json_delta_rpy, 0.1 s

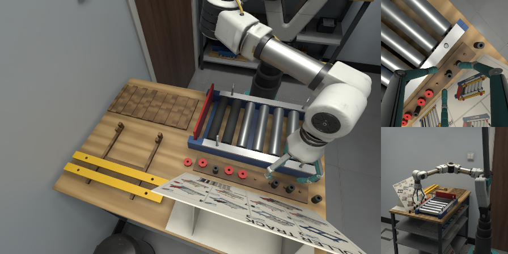R 679 69 82, -1 -1 -100, 98 18 -1, 66, tips 0 -25 199, 40 24 199, -41 24 200. Base. Camera 983 -86 683, -52 -24 -82, -32 95 -7

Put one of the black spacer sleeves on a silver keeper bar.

{"arm": {"position": {"x": 6.1, "y": 8.8, "z": -0.8}, "rotation": {"roll": 0.1, "pitch": 0.1, "yaw": 1.5}}}
